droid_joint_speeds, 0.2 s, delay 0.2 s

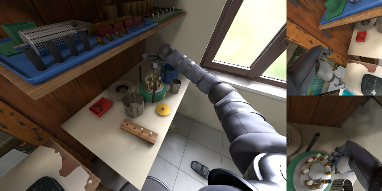R joints 70 34 -56 76 42 -73 38, 722 -241 191, 9 -1 -100, 99 -8 9, 3, tips 15 37 124, 23 54 125, 6 56 125, -9 40 59, -21 40 53. L joints 125 94 -63 124 105 -110 33, 300 399 432, 0 0 -100, -100 0 0, 96, tips 15 12 123, 21 -106 124, 4 -106 125, -13 -107 122, -28 -104 102. Torso joints 679. Base. Head -13 46. Camera 129 -19 592, 68 -16 -72, -23 -97 0

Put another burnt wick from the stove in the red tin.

[-0.07, -0.18, -0.15, 0.59, -0.48, -0.23, 0.59, 1.00, 0.000, 0.000, 0.000, 0.000, 0.000, 0.000, 0.000, 0.000, 0.000, -0.002, 0.004, -0.007, -0.002, 0.005, -0.005, 0.00, 0.01, -0.01, 0.01, 0.00, 0.01, 0.00, 0.00, 0.000, 0.000, 0.000, 0.000, 0.000, 0.000, 0.000, 0.000, 0.000, 0.000, 0.000, 0.000, 0.000, 0.000, 0.000, 0.004, 0.000, 0.000, 0.00, 0.00, 0.00]
